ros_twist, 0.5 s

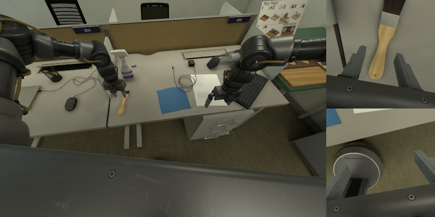R 480 -245 143, 0 0 -100, 23 -97 0, 110. L 541 318 68, 0 0 -100, 2 -100 0, 49. Base. Camera 118 6 646, 52 5 -85, 10 -100 0

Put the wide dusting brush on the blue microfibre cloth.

right_twist: {linear: {x: 0.000, y: 0.000, z: 0.000}, angular: {x: 0.00, y: 0.00, z: 0.00}}
right_gripper: {position: 0.110}
left_twist: {linear: {x: -0.008, y: -0.006, z: -0.038}, angular: {x: 0.00, y: 0.00, z: 0.00}}
left_gripper: {position: 0.047}
cmd_vel: {linear: {x: 0.000, y: 0.000}, angular: {z: 0.000}}
